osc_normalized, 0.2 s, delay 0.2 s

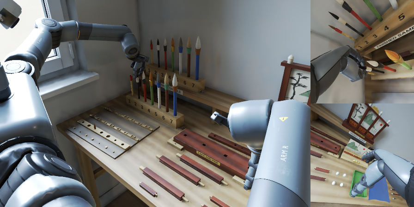R 538 -279 263, 0 0 -100, 100 0 0, 96, tips 17 -13 122, 29 106 123, 6 107 125, -18 107 121. L 615 576 197, -15 21 -97, -78 -63 -2, 16, tips 17 -31 123, 25 -64 124, 6 -63 124, -13 -41 64. Base. Camera 113 -542 711, 41 77 -49, 87 -49 -5

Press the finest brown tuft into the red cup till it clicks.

[0.000, 0.000, 0.000, 0.000, 0.000, 0.000, -1.00, 0.000, 0.000, 0.000, 0.000, 0.000, 0.000, 0.000, 0.000, 0.000, 0.000, 0.000, 0.000, -0.003, 0.000, 0.121, 0.000, 0.000, 0.000, 0.68, 0.000, 0.000, 0.000, 0.000, 0.000, 0.000, 0.000, 0.000, 0.000, 0.000, 0.000, 0.000, 0.000, 0.000, 0.000]
